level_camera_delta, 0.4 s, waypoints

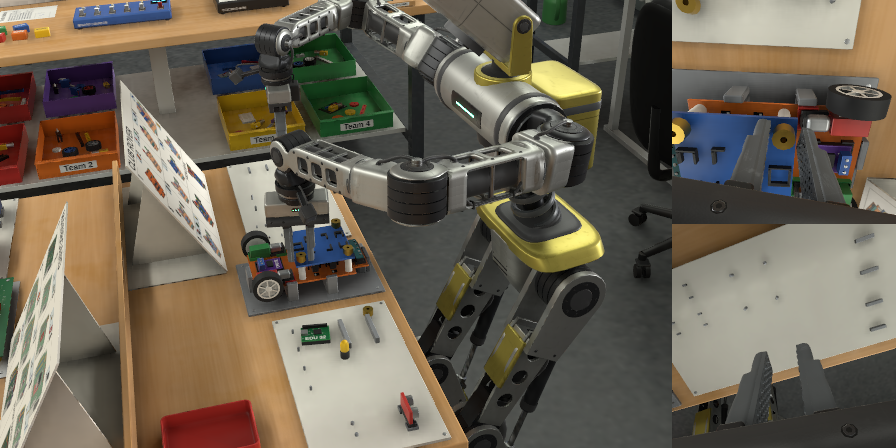R -156 797 1674, 0 100 0, -14 0 99, 23. L -105 859 1295, 0 100 0, -100 0 -5, 25. Base. Camera 948, -2 53 85, 100 5 0

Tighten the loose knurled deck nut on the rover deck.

L500500500500513500486 B500500500
